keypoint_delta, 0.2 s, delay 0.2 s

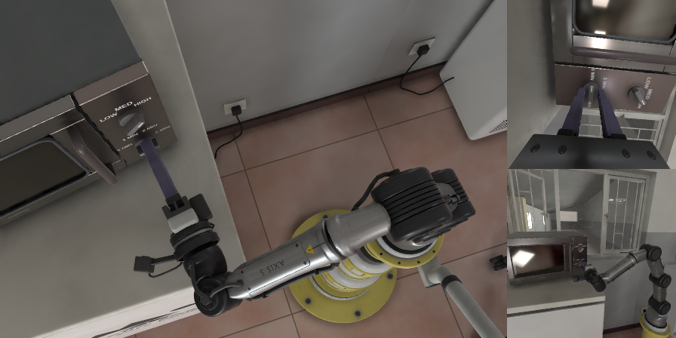R -160 742 245, -46 0 89, 0 -100 0, 24. Camera 833, 0 96 28, 100 0 0

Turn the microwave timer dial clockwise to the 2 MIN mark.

R500500500500479501500521500
